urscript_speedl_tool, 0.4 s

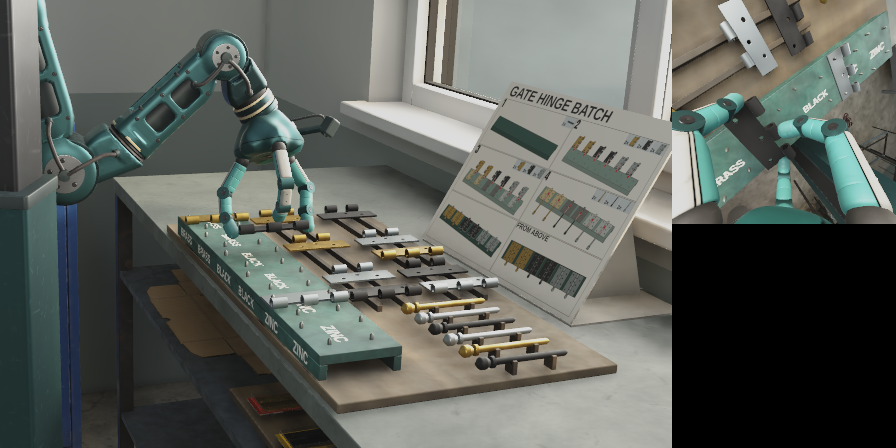R -62 377 1384, 19 88 -43, -62 -23 -75, 68, tips 0 -60 152, 1 1 139, -57 33 152. Base. Camera 476, 1 26 96, 100 -5 0

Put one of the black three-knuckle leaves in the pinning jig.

speedl(in_tool([-0.040, 0.035, 0.043, 0.00, 0.00, 0.00]), a=5)
rq_move(162)
set_thumb([0.000, 0.000, 0.000])
set_index([0.000, 0.000, 0.000])
set_middle([0.002, 0.003, 0.000])
set_base([0.000, 0.000, 0.000])
